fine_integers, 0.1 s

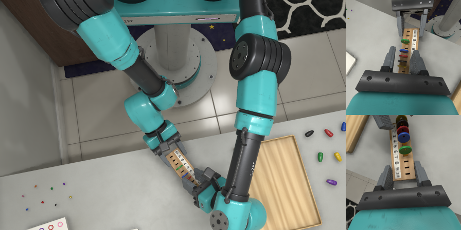R 649 -16 32, 67 47 -58, 58 -82 0, 50. L 726 34 80, -52 -63 -58, -55 76 -34, 37. Camera 774 -25 1007, -25 1 -97, 3 100 0
64926,-1579,3193,-24493,-7807,-12690,4966,72605,3393,8005,5143,-22299,7224,3684

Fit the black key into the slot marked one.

64924,-1582,3218,-24487,-7797,-12692,3972,72668,3401,8059,5148,-22306,7242,3684
